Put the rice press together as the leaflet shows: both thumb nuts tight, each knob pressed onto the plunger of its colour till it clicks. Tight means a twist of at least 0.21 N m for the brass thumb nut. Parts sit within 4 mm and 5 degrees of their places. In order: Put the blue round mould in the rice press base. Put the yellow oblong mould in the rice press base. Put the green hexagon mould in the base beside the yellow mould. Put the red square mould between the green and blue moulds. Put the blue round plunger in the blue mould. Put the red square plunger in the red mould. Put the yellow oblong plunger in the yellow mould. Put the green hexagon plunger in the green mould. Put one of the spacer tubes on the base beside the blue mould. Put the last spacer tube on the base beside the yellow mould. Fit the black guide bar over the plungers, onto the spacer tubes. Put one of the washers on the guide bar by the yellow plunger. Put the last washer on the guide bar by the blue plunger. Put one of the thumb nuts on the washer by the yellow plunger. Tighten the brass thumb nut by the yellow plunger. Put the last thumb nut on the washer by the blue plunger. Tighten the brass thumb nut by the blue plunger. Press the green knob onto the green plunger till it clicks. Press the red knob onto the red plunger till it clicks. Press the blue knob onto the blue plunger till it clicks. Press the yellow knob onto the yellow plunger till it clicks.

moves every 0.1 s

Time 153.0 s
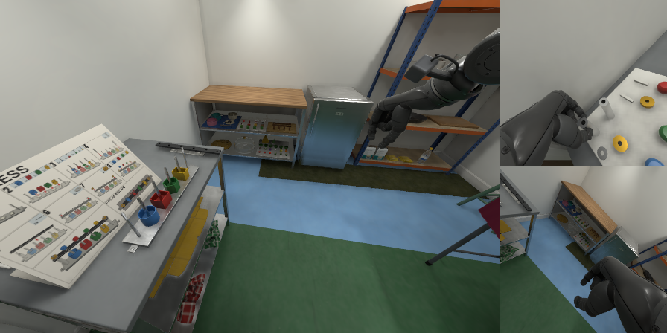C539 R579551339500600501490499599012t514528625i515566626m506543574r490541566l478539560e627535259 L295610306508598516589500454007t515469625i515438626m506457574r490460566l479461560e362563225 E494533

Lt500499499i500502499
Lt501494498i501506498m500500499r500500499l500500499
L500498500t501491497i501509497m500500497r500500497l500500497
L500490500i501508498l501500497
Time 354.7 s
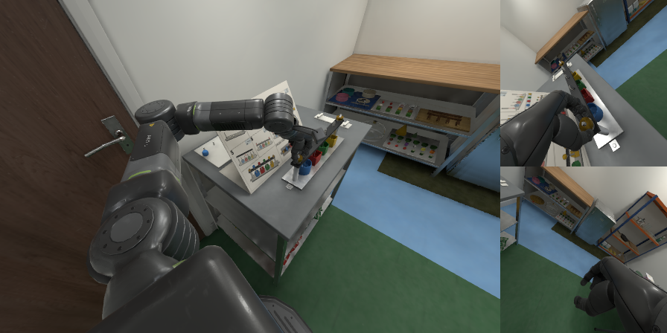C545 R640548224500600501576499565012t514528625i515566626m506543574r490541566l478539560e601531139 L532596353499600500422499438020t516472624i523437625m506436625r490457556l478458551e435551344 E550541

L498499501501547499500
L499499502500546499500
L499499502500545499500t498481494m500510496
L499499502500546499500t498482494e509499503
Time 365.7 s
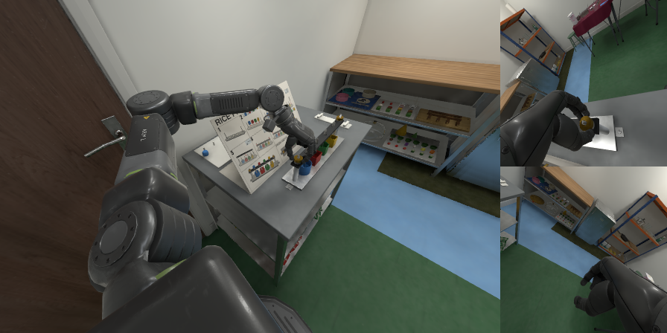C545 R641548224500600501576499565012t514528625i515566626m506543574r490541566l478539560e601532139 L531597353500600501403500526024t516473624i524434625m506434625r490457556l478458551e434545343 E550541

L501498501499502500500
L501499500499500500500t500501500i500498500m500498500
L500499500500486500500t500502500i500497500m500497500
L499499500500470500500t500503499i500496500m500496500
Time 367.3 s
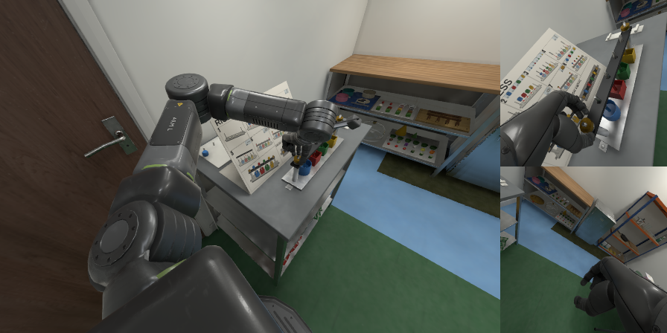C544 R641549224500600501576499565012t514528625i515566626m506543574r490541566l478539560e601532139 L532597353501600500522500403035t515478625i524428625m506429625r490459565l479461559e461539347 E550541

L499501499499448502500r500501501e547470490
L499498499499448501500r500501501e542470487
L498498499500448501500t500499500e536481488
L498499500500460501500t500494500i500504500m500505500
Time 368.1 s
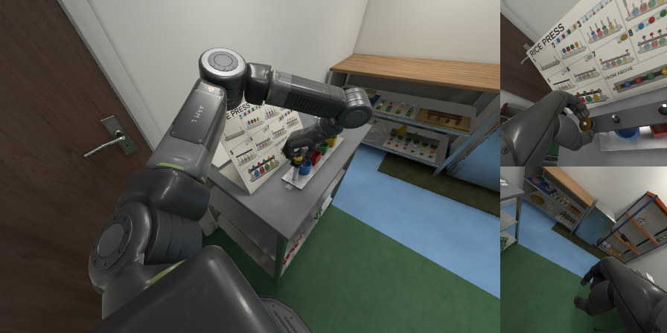C545 R640548224500600501576499565012t514528625i515566626m506543574r490541566l478539560e601532139 L531597353500600500592500461026t515474625i524432625m506433625r490460566l479461559e480528342 E550541

L499500500500498500500t501487496i499504499m500505498r500500497l501500497
L499500500500511500500t501489497m500504498r500500497e496494499
L498499501500532500500t501488497i500504499m500506498r500500497l501499497
L498499501500547500500t501486497i500506499m500507498r500500497
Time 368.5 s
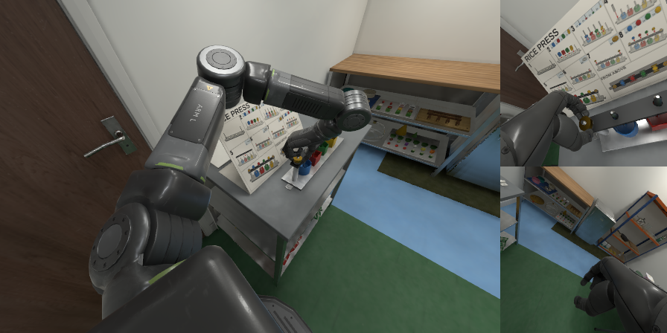C545 R641549224500600501576499565012t514528625i515566626m506543574r490541566l478539560e600532139 L531597353500600500583500445023t516472624i523433625m506434625r490460562l479461556e478527342 E550541

L498499501500551500500t501483495i499507498m500508497r500500497l500500498
L499499501500552500500t501481494i499507498m499508497r500500497l500500498e462497504
L499499501500551500500l500500498
L499499501500552499500r500499497l500499498e449514505
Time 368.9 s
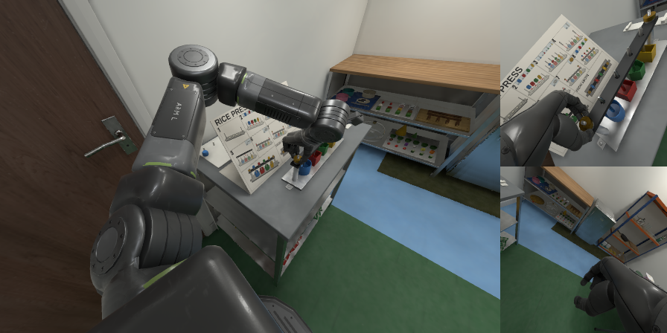C544 R641549224500600501576499565012t514528625i515566626m506543574r490541566l478539560e601532139 L532597353499600500524500403022t516472624i523435624m506435624r490460559l479460553e464526344 E550541

L499499501500552499500t501482495m500507498
L499499501500552499500t501483495i500506499m501506498l500499499
L499499501500552500500t500484495r500499499l500499499
L499499501500550499500t500485496i499505499m500505498
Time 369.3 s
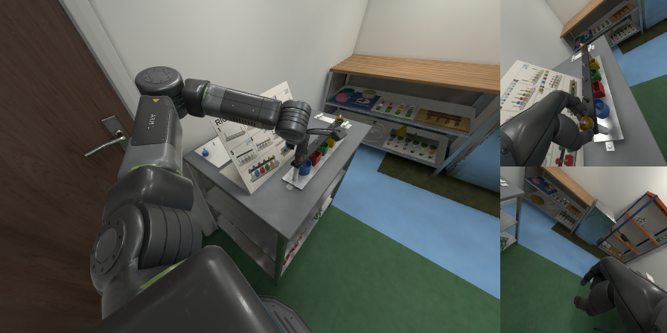C545 R641549224500600501576499565012t514528625i515566626m506543574r490541566l478539560e601532139 L532597353499600500452499413022t516472624i524434625m506435625r490459557l478459552e443535344 E550541

L500499501500547499500t499486496i499504499r500499499l500499499e464514492
L500499501500545499500t499489497m500504499r499499499
L500498501500543499500i500503499r499498499
L500499502500541499500t499490497
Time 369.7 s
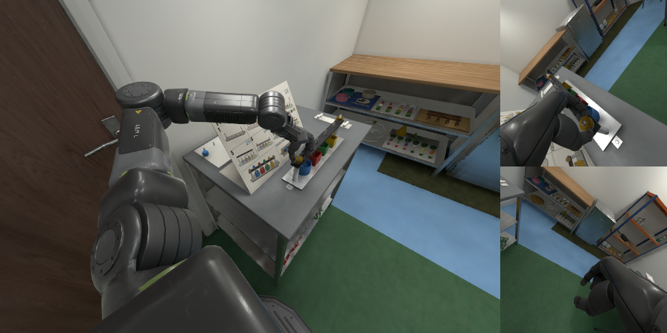C545 R641548224500600501576499565012t514528625i515566626m506543574r490541566l478539560e601532139 L532597353499600500411499454023t516472624i523434625m506434625r490458556l478458551e431540341 E550541

L500499502499539499500e500511502
L501498501499539499500e506513505
Re500500500 L501498501499537499500t499488497i499505499m500505498e511514506
L501498501500523499500t499486497
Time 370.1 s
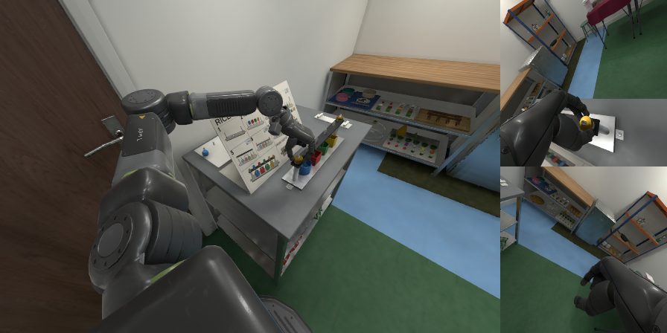C545 R641548224500600501576499565012t514528625i515566626m506543574r490541566l478539560e601532139 L531597353500600500401500514023t516472624i524434625m506435625r490457556l478458551e433545342 E550541

Lt499486496i499506499m500506498
Lt499485496
L501498500499500500500t498487496
Lt498489497i499505499m499505499
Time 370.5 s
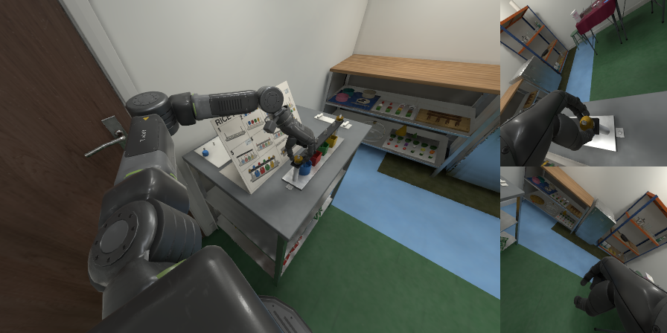C545 R641548224500600501576499565012t514528625i515566626m506543574r490541566l478539560e601532139 L531597353500600501402500522022t516471624i523434625m507435625r490457556l478458551e434546343 E550541

Lt498491498i500504499m500504499
Lt499495499i500502499m500502499
L501499500500501500500t500499500i500499500m501500500
L500499500500502500500t500501500m500499500
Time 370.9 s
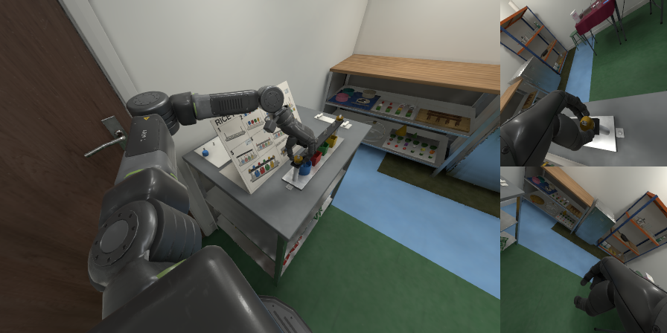C545 R641548224500600500576499565012t514528625i515566626m506543574r490541566l478539560e601532139 L532597353500600500403500523025t516473625i524433625m507434625r490457556l478458551e434546343 E550541

L500499500500502500500i500498500m500498500
L500499500500491500500t500501500i500497500m500497500
L500499500500475500500t500503500i500496500m500496500
L499499499500463500500t500504499i500498500m500496500
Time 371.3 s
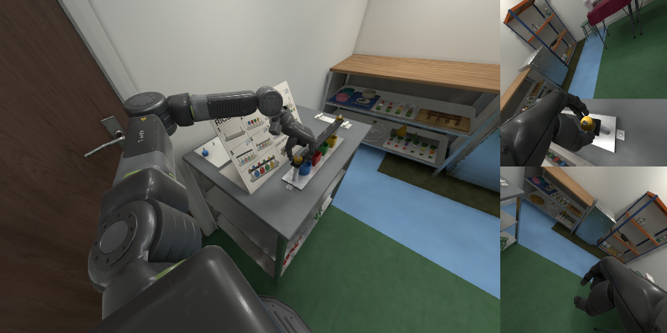C545 R641549224500600500576500565012t514528625i515566626m506543574r490541566l478539560e601532139 L532597353500600500400500501031t516476625i524430625m507430625r490457556l478458551e432546342 E550541

L499499499500460500500i500499500
L500498499500459499500t500502500r500501502l500501501
L500499499500457500500t499501500i500499500r500502506l501502505
L500499500500455500500r500501504l500501504
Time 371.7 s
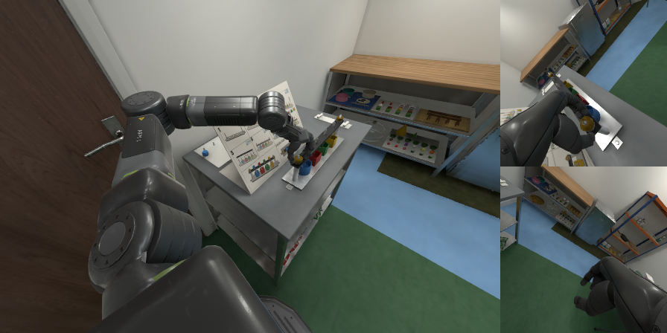C545 R641548224500600500576499565012t514528625i515566626m506543574r490541566l478539560e601532139 L531597353500600500417500444035t516478624i524429625m507429625r490458560l478460554e431545342 E550541

L501499500500453500500r501503504l501502504
L501499500500450500500r500502504l501502503
L500500500500449500500l501501503
L500500500500448500500r500500502e550487508
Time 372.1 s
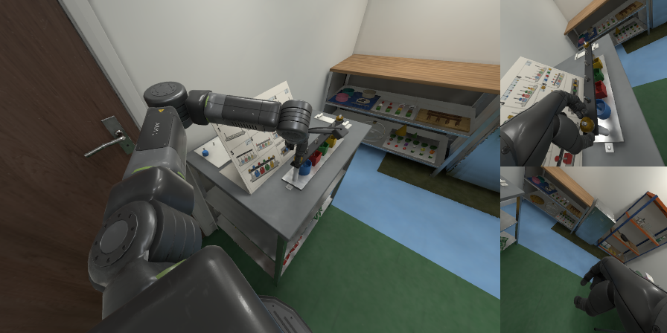C545 R641549224500600500576499565012t514528625i515566626m506543574r490541566l478539560e601532139 L532597353501600500474500404035t515478624i524428625m507429625r490460564l479461558e445542346 E550541

L500500500500448501500r500500502l500500502
L499499499500448501500e554488501
Re500499500 L499500499500449502500l500500501e550481496
L499499499499449502500r500499501e547473491
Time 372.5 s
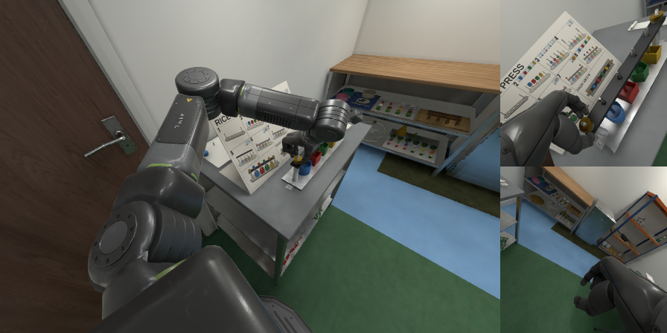C545 R641549224500600500576500565012t514528625i515566626m506543574r490541566l478539560e601532139 L532598353501600500546500411035t515478624i524428625m507429625r490460566l478462559e465536347 E550541

L499499499499448501500e543473488
L499499499500448500500e537480488
L499499500500457501500t500496500i500504500m500505500e527490491
L499497500500476500500
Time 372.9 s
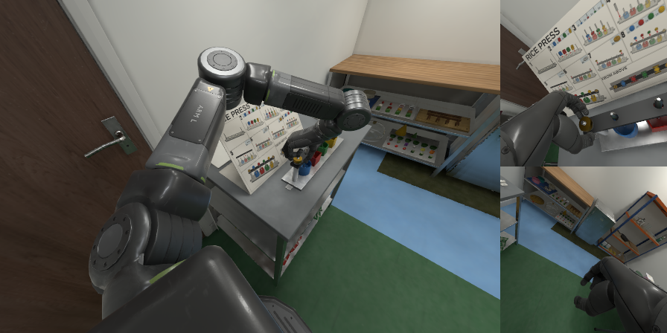C544 R641549224500600501576500565012t514528625i515566626m506543574r490541566l478539560e601532139 L532597353500600500591500458031t515477624i524431625m507431625r490460566l478461559e480528342 E550541

L498500500500491500500t500496500i500504500m500505500
L498499500500497500500t499497500i500503500m499500500
L499500500500498500500t500499500i500501500m499502499
L499500499500498500500t501488497i499505499m499507497r500500498l501499499
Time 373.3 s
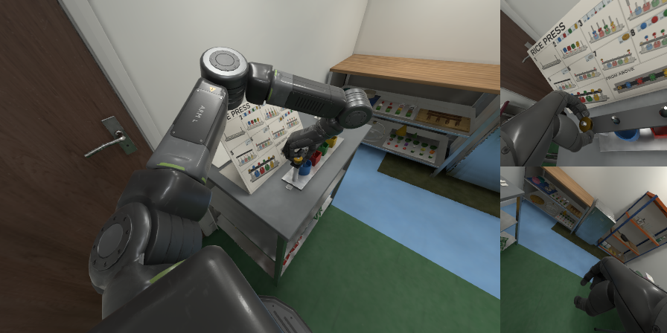C545 R641549224500600501576499565012t514528625i515566626m506543574r490541566l478539560e601532139 L532597353500600501593500463025t515474624i524434625m506433625r490460566l478461559e481528342 E550541

L499499499500508500500t502476492i499510497m500513495r500500497l501500497
L499499500500528500500t503471489i498513496m500515494r500500497l501500497e489492500
L499499500500545500500t502475490r500500497
L498498500500550500500t501476492m499515495r500500497l501500497
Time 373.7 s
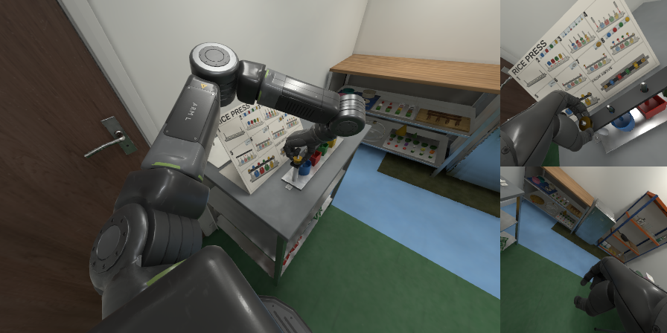C544 R641549224500600501576500565012t514528625i515566626m506543574r490541566l478539560e601532139 L531597353500600500568500426020t517470623i523436625m506434625r490460562l479461556e476526342 E550541

L498498501500552500500t500479493i499510497m499513495r500500497e463497504
L499499501500551500500t498482495i499508498m500510497r500500497l500500498
L499499500500552500500t497487496i500505499m501507498r500499497l500500498e451514506
L499499500500552499500t496491498i500502500m501505499l500499498
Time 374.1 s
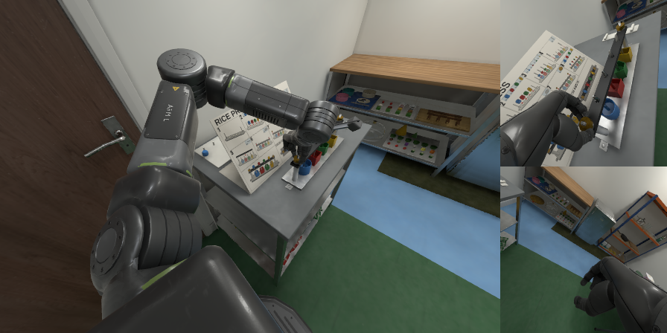C545 R641548224500600501576500565012t514528625i515566626m506543574r490541566l478539560e601532139 L532597353499600500499500400021t517471624i524436625m506435625r490459559l479461553e460527344 E550541

L498499501500552499500t497494499i500501500m500504499r500499498
L498499501500551500500t497496499i500499500m500503499l500499499
L499499500500550500500t497497499i500498500m500502499r499499499l500499500
L499499501500547500500t497498499r499499501l500499501
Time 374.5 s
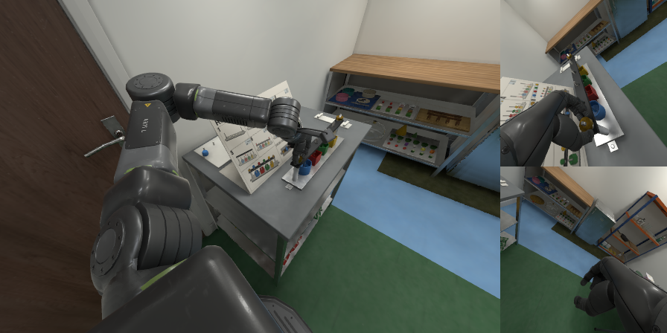C545 R641548224500600501576499565012t514528625i515566626m506543574r490541566l478539560e601532139 L532597353499600500433500426023t516473624i524435625m506434626r490458557l479459552e439536343 E550541

L499499501499545499500t497499499m500502499r500500502l500500502
L499499501499543499500t498494499i499502500m500503499r500500502
L499499501499541499500t499489497i499504499m500505498r500499500
L500499501500540499500t500484496i499507498m500508497r500499499l500499499
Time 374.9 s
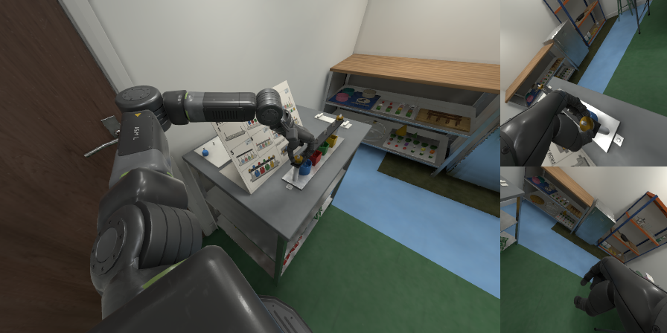C545 R641548224500600501576499565012t514528625i515566626m506543574r490541566l478539560e601532139 L531597353499600500404499472023t515473624i523435625m506435625r490458559l478460554e431542341 E550541

L500499501500539500500t500486496m500507497r500499498l500499498
Re500499500 L500499501499537500500t499487497m500508498r500500498e511510506
L501499501499525499500t499488497i499505499m500507498
L500499501498511499500r500499499l500500499
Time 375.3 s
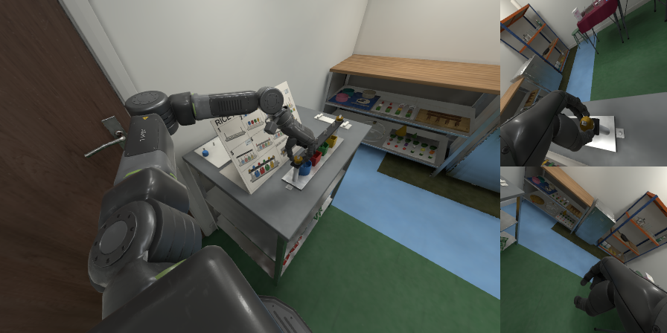C544 R641549224500600501576499565012t514528625i515566626m506543574r490541566l478539560e601532139 L532597353500600501402500520022t516472624i523436625m506436625r490458557l478459552e433545343 E550541

L500499501499502500500t498490497i500504499m500505498r500499499
Lt497492498i500503499m500504498
Lt497495499i500502500
L500499500499500500500t498497500i500501500m500502500
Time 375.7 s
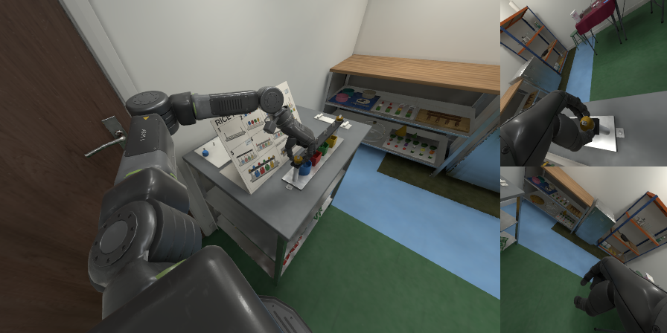C544 R641549224500600501576499565012t514528625i515566626m506543574r490541566l478539560e601532139 L532597353500600501403500522023t516473624i524435625m507435625r490457556l478459551e434545343 E550541

L500499500499501500500t500499500i499500500m500501500
L500499501499502501500t500500499i500499500m500499500
L500499500499502501500t500501500i500498500m500499500
L500499500500494500500t500502500i500498500m500498500
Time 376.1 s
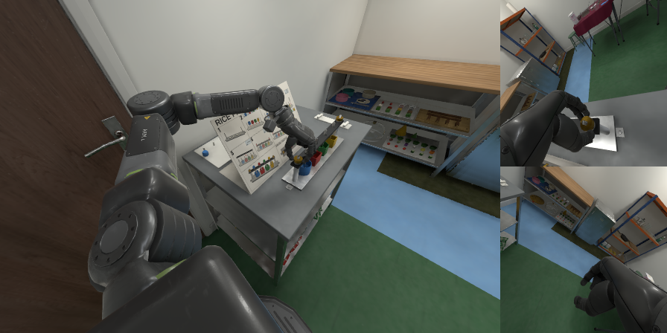C545 R641549224500600501576499565012t514528625i515566626m506543574r490541566l478539560e601532139 L532597353500600500403500525026t516474624i524433626m507434626r490457556l478459551e434545343 E550541

L500500500500478500500t500502500i500497500m500497500
L500500499500465500500t499504500i500496500m500494500r500501502l500500501
L499498499500460499500t499503500r500502506l501502505
L499498499500460499500m500498500r500501504l500501504
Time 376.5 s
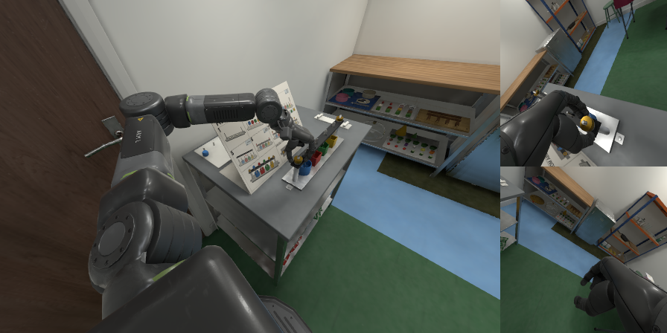C545 R641549224500600500576499565012t514528625i515566626m506543574r490541566l478539560e601532139 L532598353500600500402500483034t516478624i524429625m507428626r490458559l478459553e430545342 E550541

L500499499500459500500i500499500r500503504l500501502
L501500499500456500500r500502504l501501503
L501499500500452500500r500501504
L500499500500449500500r500499503
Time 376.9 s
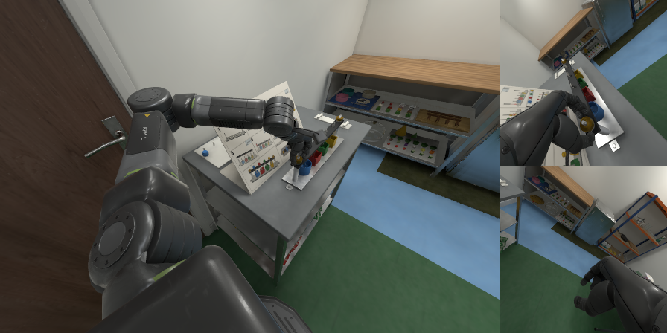C545 R641549224500600500576499565012t514528625i515566626m506543574r490541566l478539560e601532139 L532597353500600500437500422035t516478624i524428626m507428626r490460565l479461558e435544343 E550541

L500499500500447500500l500500502
L500500500500446501500e553487509
L500499500500447501500e555485505
L500499500500447501500
